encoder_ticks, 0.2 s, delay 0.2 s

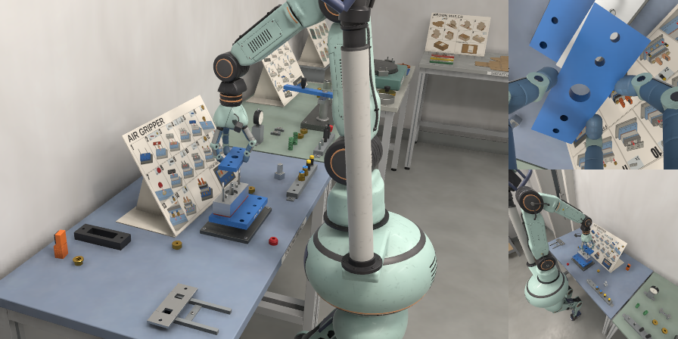R joints 7 -5 127 1 50 -13, 318 -40 185, 1 0 -100, 100 9 1, 54, tips 0 -44 147, 26 16 145, -25 16 145. Torso joints 272. Base. Camera -201 1256 768, 30 -86 -41, -94 -34 3
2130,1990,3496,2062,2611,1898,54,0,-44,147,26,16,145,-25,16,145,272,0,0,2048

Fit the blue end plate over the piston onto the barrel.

2063,1987,3527,2056,2584,2025,38,0,-25,142,27,5,143,-23,4,142,272,0,0,2048
